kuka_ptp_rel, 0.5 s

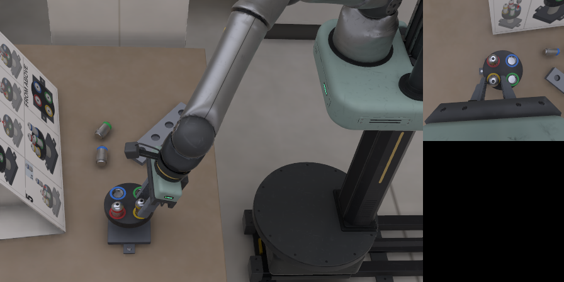R joints -32 58 27 66 -50 52 -111, 586 475 105, 38 1 -92, 7 -100 2, 32. Torso joints 582. Camera 614 1301 1273, -11 -64 -76, -99 7 9

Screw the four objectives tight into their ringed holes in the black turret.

PTP_REL {A1 0.16, A2 13.49, A3 10.27, A4 -29.02, A5 10.47, A6 26.04, A7 -34.05}
